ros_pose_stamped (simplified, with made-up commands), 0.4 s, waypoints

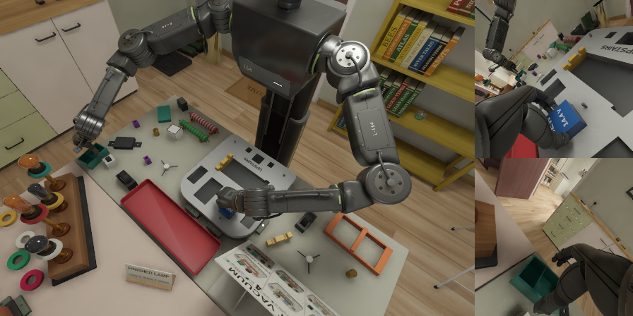R 601 -427 60, 0 0 -100, 25 -97 0, 70, tips 12 -2 105, 20 81 106, 5 80 105, -8 34 55, -18 33 50. L 428 127 79, 0 0 -100, 1 100 0, 40, tips 13 -11 105, 20 -64 105, 5 -64 105, -9 -35 47, -18 -35 43. Base. Camera 687 332 813, -46 -34 -82, -64 77 4
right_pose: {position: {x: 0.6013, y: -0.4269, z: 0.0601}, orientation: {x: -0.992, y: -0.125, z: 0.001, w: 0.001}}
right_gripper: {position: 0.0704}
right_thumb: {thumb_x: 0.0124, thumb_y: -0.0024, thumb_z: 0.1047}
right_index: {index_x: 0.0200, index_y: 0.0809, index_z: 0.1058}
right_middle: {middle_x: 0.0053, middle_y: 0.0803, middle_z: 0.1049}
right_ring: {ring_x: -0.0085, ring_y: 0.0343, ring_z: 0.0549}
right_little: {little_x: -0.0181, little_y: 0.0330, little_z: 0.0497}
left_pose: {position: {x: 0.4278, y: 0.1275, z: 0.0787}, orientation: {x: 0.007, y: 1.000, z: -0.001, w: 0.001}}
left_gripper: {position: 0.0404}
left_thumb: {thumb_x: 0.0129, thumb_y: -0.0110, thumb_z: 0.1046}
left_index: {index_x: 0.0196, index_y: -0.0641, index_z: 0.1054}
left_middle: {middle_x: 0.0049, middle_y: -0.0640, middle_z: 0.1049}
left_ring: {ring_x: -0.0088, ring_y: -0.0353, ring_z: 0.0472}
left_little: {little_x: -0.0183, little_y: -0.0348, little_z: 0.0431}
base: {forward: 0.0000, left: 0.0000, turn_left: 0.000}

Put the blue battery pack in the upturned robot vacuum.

right_pose: {position: {x: 0.6019, y: -0.4269, z: 0.0596}, orientation: {x: -0.992, y: -0.125, z: 0.002, w: 0.001}}
right_gripper: {position: 0.0700}
right_thumb: {thumb_x: 0.0124, thumb_y: -0.0023, thumb_z: 0.1047}
right_index: {index_x: 0.0199, index_y: 0.0811, index_z: 0.1058}
right_ring: {ring_x: -0.0085, ring_y: 0.0343, ring_z: 0.0550}
right_little: {little_x: -0.0179, little_y: 0.0331, little_z: 0.0494}
left_pose: {position: {x: 0.4276, y: 0.1276, z: 0.0644}, orientation: {x: 0.007, y: 1.000, z: -0.001, w: 0.000}}
left_gripper: {position: 0.0258}
left_thumb: {thumb_x: 0.0138, thumb_y: -0.0334, thumb_z: 0.1004}
left_index: {index_x: 0.0187, index_y: -0.0532, index_z: 0.1035}
left_middle: {middle_x: 0.0049, middle_y: -0.0540, middle_z: 0.1029}
left_ring: {ring_x: -0.0088, ring_y: -0.0363, ring_z: 0.0472}
left_little: {little_x: -0.0178, little_y: -0.0344, little_z: 0.0431}
